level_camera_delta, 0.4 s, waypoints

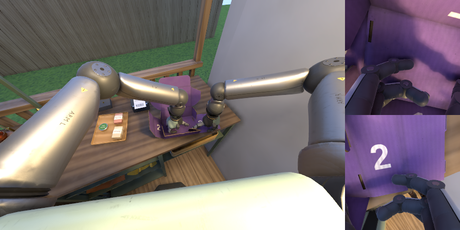R 226 629 373, 12 99 9, 99 -13 10, 64, tips 0 -103 127, 23 -7 135, 0 -21 98, -23 -7 134. L 5 651 373, -7 100 6, 94 5 33, 59, tips 0 99 130, 23 7 135, 0 22 98, -23 8 132. Base. Head -7 53. Camera 657, 0 80 60, 100 0 0

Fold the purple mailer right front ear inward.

R496503495500500500479t500521516i500500500m500500500r500499500 L495511497498501505485t500485511i500498503m500500501r500495504 B500500500 E499501
